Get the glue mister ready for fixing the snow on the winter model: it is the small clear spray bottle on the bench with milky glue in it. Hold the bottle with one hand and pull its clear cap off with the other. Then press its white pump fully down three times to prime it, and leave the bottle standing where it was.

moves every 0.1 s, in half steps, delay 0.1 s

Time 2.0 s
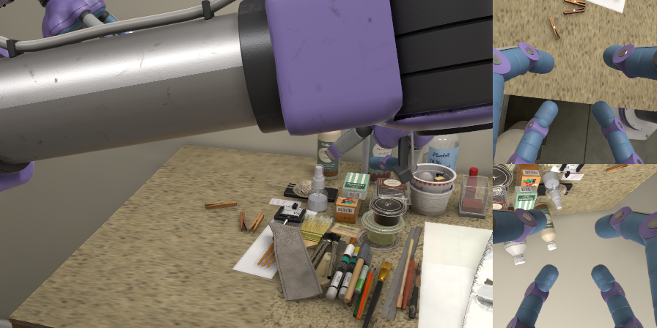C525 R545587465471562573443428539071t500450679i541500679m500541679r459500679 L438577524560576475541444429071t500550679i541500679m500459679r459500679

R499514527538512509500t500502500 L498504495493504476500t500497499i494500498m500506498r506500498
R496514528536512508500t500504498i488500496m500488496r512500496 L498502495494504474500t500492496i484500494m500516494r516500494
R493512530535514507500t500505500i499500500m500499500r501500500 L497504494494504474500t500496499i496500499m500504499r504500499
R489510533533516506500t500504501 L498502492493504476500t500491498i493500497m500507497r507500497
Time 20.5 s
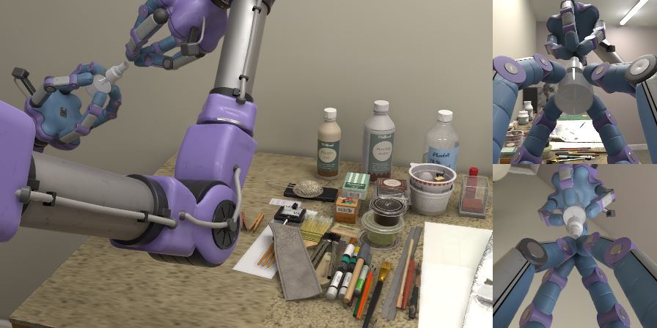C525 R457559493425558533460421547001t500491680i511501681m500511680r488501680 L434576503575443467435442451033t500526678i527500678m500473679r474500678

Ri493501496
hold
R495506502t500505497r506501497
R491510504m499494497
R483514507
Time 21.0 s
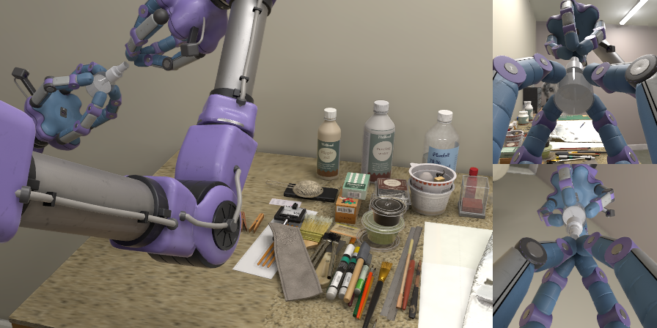C525 R457559493425557533460421547001t500491680i512501681m500512680r488501680 L434576503575443467435442451033t500526678i527500678m500473679r474500678

R479516509t500504497
R476518510
R476520510i494501496m500494496
R476520510
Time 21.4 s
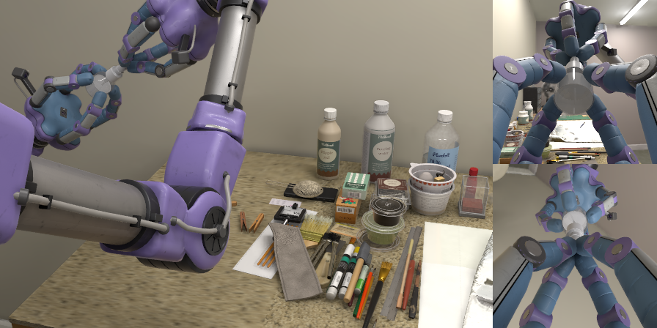C525 R453563495425557533460421547001t500491679i511501680m499512680r488501680 L434576503575443467435442451033t500526678i527500678m500473679r474500678

R474520511t500508497i490501495m500491495r509500495
R476518510i489500495m500490495r510500495
R479516509 Li469500482m499531482r530500482
Rt500508496
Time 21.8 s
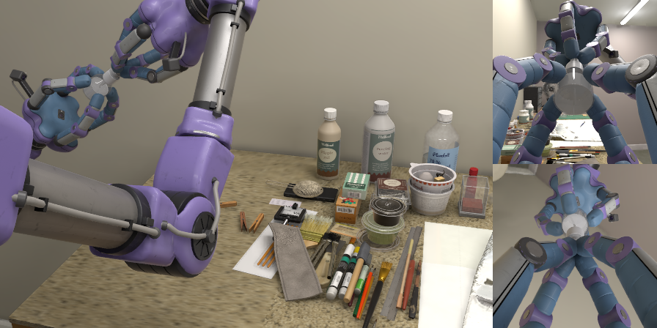C525 R449565496425558533460421547000t500492679i511502680m499512679r488501680 L433577504576443468435442451033t500525678i527500678m501473678r474500678

R484512505i489499494
hold
Ri488498494
R488508505499498502500r511499495
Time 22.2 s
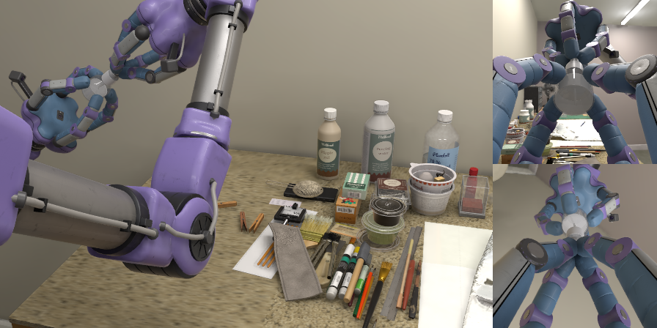C525 R449566497426558534460421547000t500492679i511502680m499512679r488501680 L432578504576443468435442451032t500525678i526500678m500473678r474500678

R501500498
R513490493
R520484488
R522482489m501489495
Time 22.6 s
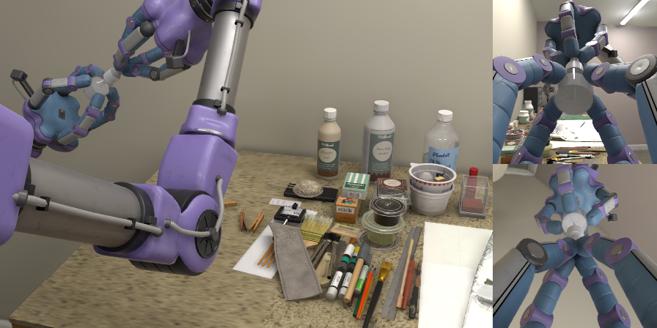C525 R451564495425557533460421547001t500492680i511502680m499512680r488501680 L434577503575443468435442451033t500525678i527500678m500473678r474500678

R517486493t500509496r511499494
Ri487498493m501488494r512499493
R491506504t500509495i485498492m500487493r513499493
R477516508t500510494i484498491m500486492r514499492
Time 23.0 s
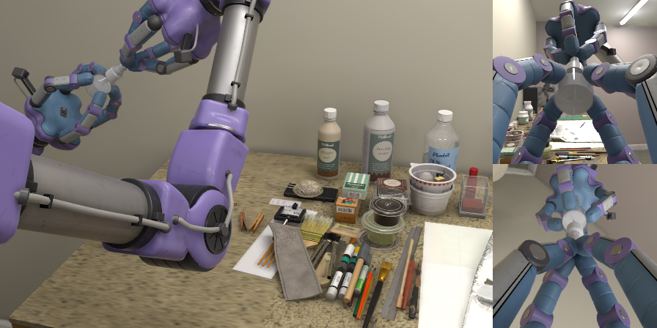C525 R454562494425557533460421547000t500492680i511502681m500511680r488501680 L434576503575443467435442451033t500525678i527500678m500473678r474500678

R471522512t500511493i483498490m500485491r515499491
R473522513t500509496i486498493m500489494r512499494
R474520511t500508496i488498494m500490495r510499494
R477518508
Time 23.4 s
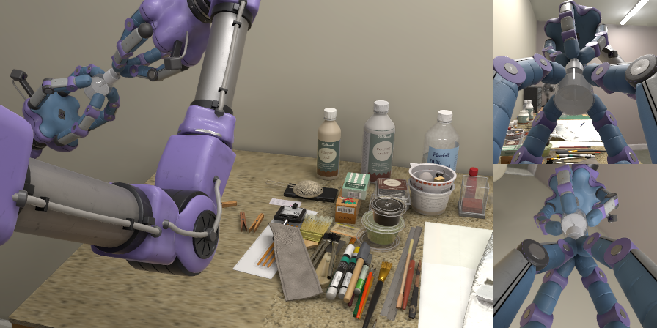C525 R449565496425557533460421547000t500493680i511502681m499511680r488501680 L433578504576443468435442451032t500525678i526500678m500473678r474500678

R480516507
hold
hold
R489508503
R501500498
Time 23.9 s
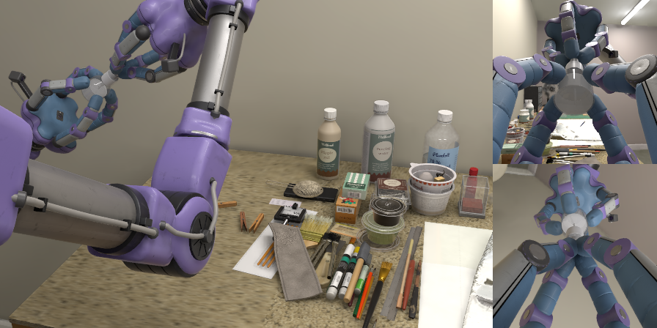C525 R449566497425558533460421547000t500493680i511502681m499511680r488501680 L432578504576443468435441451032t500525678i526499678m500473678r474500678

R513490493
R519484490
R522482489
R515486492r511499494
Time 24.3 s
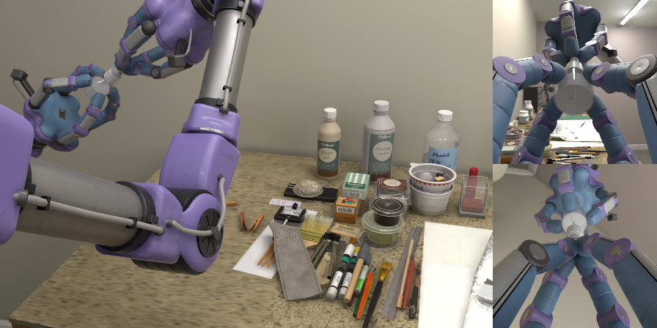C525 R452563495425557533460421547000t500492680i511502681m499512680r488501680 L434577503575443467435442451033t500525678i526499678m499473678r474500678

Ri486498492m501488493r513499493
R493508505t500509495i485498492m501487493r514499493
R479518509t500510494i484498491m501486492r515499492
R471522512t500511493i482498490m501485491r516499491
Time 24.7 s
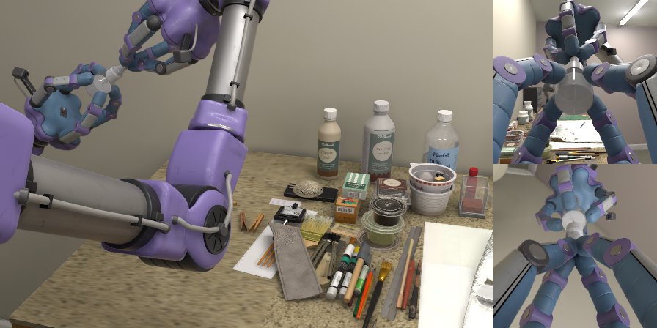C525 R453562495425557533460421547000t500492680i511502681m499511680r488501680 L434576503575443467435442451033t500525678i526499678m499473678r474500678

R471522512t500510495i486498492m501488493r513499493
R474520511t500508496i488499493m501490495r511499494
R479518509
R480514507
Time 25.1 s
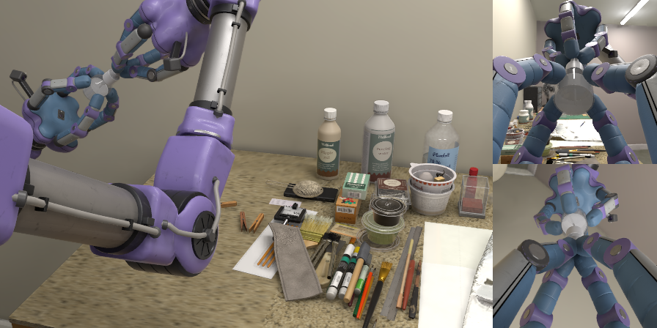C525 R449565496425557533460421547000t500492680i511501681m499511679r488501680 L433578504576443468435442451032t500525678i526499678m499473678r474500678

hold
R484512505
R489510503
R499500497
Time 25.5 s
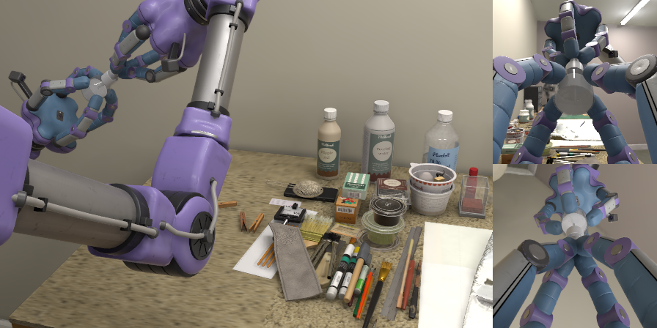C525 R449566497425557533460421547000t500492680i511502680m499511679r488501680 L432578504576443468435442451032t500525678i526499678m499473678r474500678

R513490493
R521484491
R522484489i488498494m501490495
R515486492t500501497i495498495m500497496r504499496
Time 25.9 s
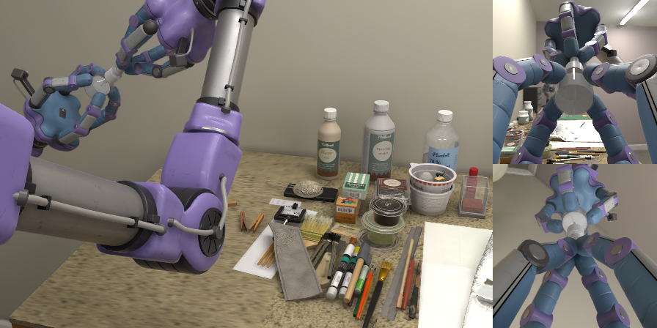C525 R452563495425557533460421547000t500492680i511502681m500511680r488501680 L434576503575443467435442451033t500525678i526499678m499473678r474500678

R509490496t500489499i509499499m500509499r492499498
R503498499502502501500t500482500i516499499m500517500r481499501
R501502498504506500500i517499500m500517501r485500500
R498502499508510502500t500489500i511500500
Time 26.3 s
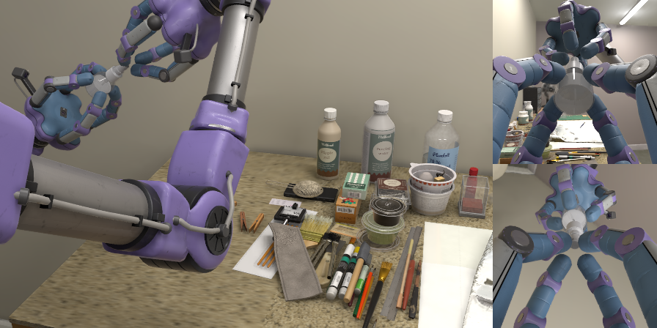C525 R454562494425557534461421547024t500478680i522500679m500522679r477500679 L434576503575443467435442451033t500525678i526499678m499473678r474500678

R496502500513514505500i505500500
R494504499515516506500
R496504498513516505500r499500500
R496502498510512503500
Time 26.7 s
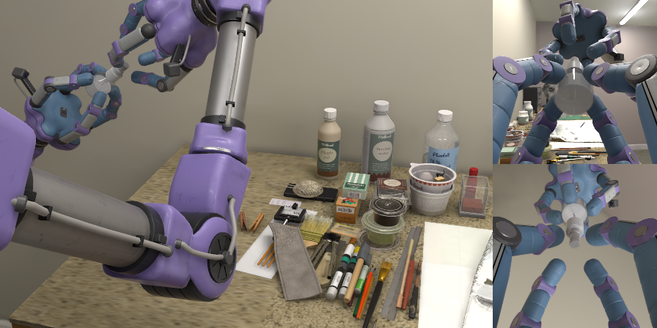C525 R453562494428551546468416543039t500471679i529500679m500529679r471500679 L434576503575443467435442451033t500525678i526499678m499473678r474500678

R498502499508508502500
hold
R500502500
hold
